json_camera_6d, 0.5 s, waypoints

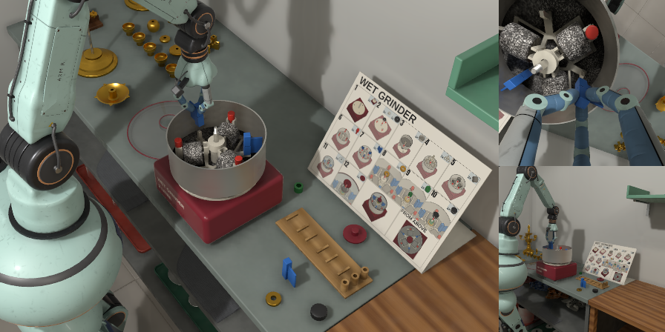R -122 -143 1649, -1 69 73, -60 -58 55, 12, tips 0 -12 145, 13 7 146, -13 7 146. Base. Camera 1365, 0 -69 -73
{"arm": {"position": [-0.122, -0.143, 1.649], "rotation": [-0.800, 0.433, -0.416, -0.600, -0.582, 0.548], "gripper": 0.012, "thumb": [0.000, -0.012, 0.145], "index": [0.013, 0.007, 0.146], "middle": [-0.013, 0.007, 0.146]}, "base": [0.000, 0.000, 0.000]}

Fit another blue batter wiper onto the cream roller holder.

{"arm": {"position": [-0.123, -0.133, 1.657], "rotation": [-0.793, 0.442, -0.420, -0.609, -0.596, 0.524], "gripper": 0.008, "thumb": [0.000, 0.004, 0.136], "index": [-0.015, -0.006, 0.126], "middle": [0.016, -0.004, 0.126]}, "base": [0.000, 0.000, 0.000]}
